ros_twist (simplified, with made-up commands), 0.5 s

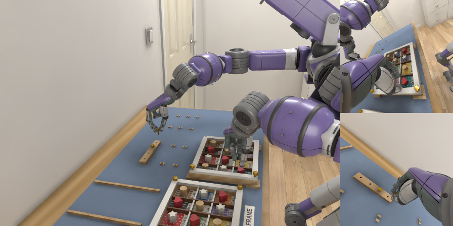R 638 118 83, 0 -1 -100, 100 6 0, 4, tips 15 38 124, 24 56 125, 5 58 126, -10 41 57. L 333 277 81, 0 0 -100, -42 91 0, 20, tips 15 -29 124, 24 -64 126, 7 -65 125, -10 -40 66. Base. Camera 289 1052 531, 29 -89 -37, -96 -29 -5

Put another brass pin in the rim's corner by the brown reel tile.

right_twist: {linear: {x: -0.207, y: -0.063, z: 0.017}, angular: {x: 0.00, y: 0.00, z: 1.14}}
right_gripper: {position: 0.000}
right_thumb: {thumb_x: 0.000, thumb_y: 0.000, thumb_z: 0.000}
right_index: {index_x: 0.000, index_y: 0.000, index_z: 0.000}
right_middle: {middle_x: 0.000, middle_y: 0.000, middle_z: 0.000}
right_ring: {ring_x: 0.000, ring_y: 0.000, ring_z: 0.000}
left_twist: {linear: {x: 0.264, y: -0.098, z: -0.003}, angular: {x: 0.00, y: 0.01, z: 0.97}}
left_gripper: {position: 0.021}
left_thumb: {thumb_x: 0.000, thumb_y: 0.000, thumb_z: 0.000}
left_index: {index_x: 0.000, index_y: 0.000, index_z: 0.000}
left_middle: {middle_x: 0.000, middle_y: 0.000, middle_z: 0.000}
left_ring: {ring_x: 0.000, ring_y: 0.000, ring_z: 0.000}
cmd_vel: {linear: {x: 0.000, y: 0.000}, angular: {z: 0.000}}
